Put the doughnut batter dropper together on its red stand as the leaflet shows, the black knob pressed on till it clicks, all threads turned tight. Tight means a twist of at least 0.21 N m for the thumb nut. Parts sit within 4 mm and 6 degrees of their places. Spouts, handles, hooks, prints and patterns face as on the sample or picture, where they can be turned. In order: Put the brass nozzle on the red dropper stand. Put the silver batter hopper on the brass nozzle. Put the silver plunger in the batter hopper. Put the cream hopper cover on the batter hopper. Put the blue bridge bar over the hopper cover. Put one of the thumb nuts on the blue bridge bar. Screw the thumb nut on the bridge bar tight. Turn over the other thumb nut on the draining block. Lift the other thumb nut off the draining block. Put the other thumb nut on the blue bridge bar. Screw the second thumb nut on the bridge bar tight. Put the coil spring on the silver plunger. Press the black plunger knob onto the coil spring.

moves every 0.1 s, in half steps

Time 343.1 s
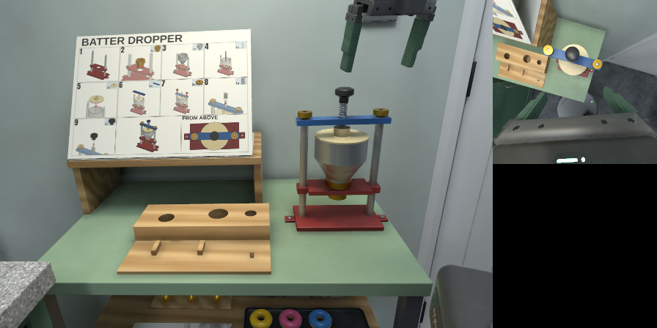C521 R555514388492596525595500532110e570412293

R528496418518500507500
R520498437512500505500
R513500461508500503500
R505500482
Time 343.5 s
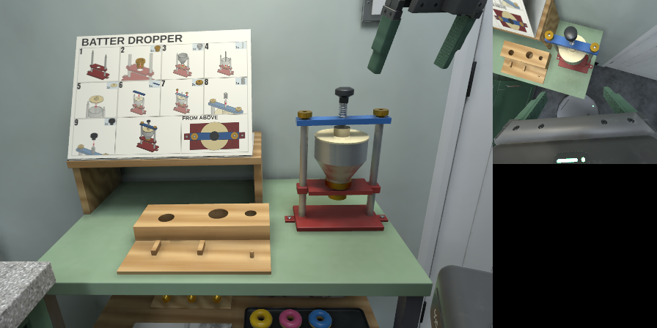C521 R559513374488593535595500532110e576414273

hold
hold
hold
hold
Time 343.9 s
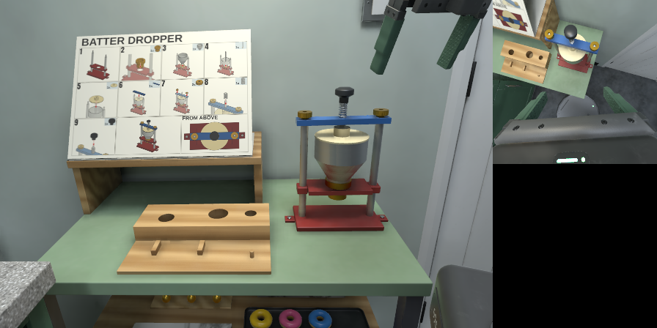C521 R560513373488593536595500532110e577414272

hold
R498500502
hold
hold
hold
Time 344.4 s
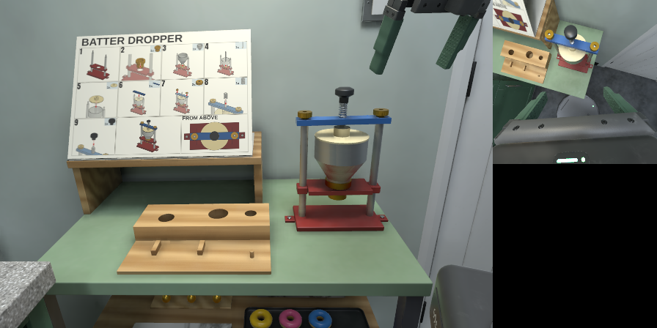C521 R560513373488593535595500532110e576414273

hold
hold
hold
hold
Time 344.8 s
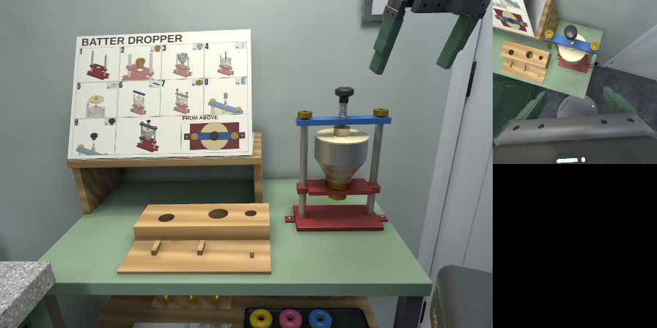C521 R560513373488593535595500532110e576414273

hold
hold
hold
hold
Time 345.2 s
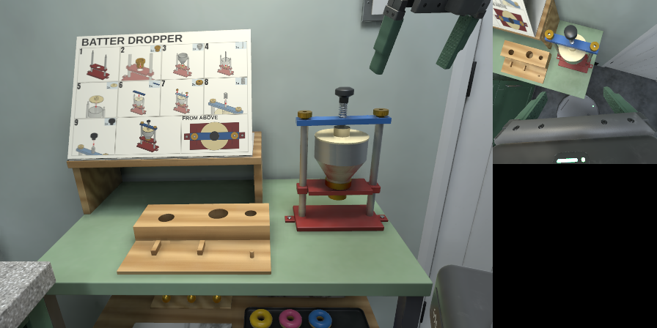C521 R560513373488593535595500532110e576414273

done
